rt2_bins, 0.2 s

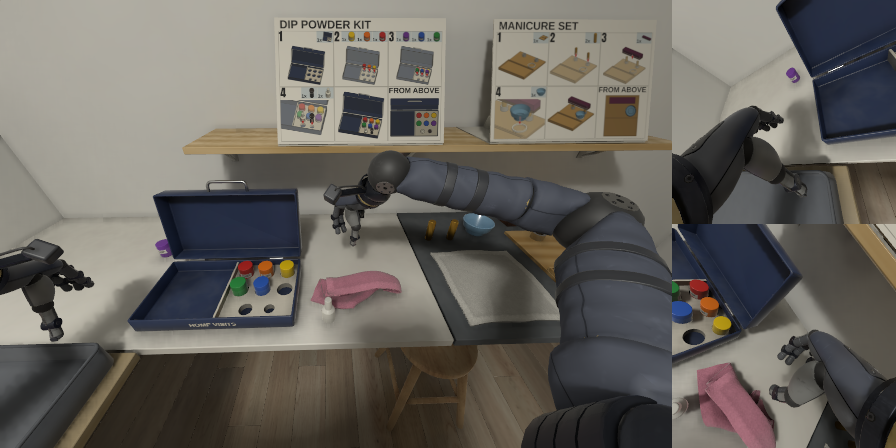R 551 -250 152, 0 0 -100, 100 9 0, 41, tips 15 18 125, 24 75 125, 6 74 125, -10 40 66, -22 39 59. L 581 300 132, 0 0 -100, -100 0 0, 96, tips 15 12 123, 21 -106 124, 4 -106 125, -13 -107 122, -28 -104 102. Base. Head -24 34. Camera 132 -36 500, 76 -33 -56, -40 -91 0

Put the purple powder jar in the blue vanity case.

0 129 127 128 128 128 128 146 128 128 128 128 128 128 128 128 128 128 128 128 128 128 128 128 128 128 128 128 128 0 128 128 128 128 128 128 128 128 128 128 128 128 128 128 128 145 127 108 128 128
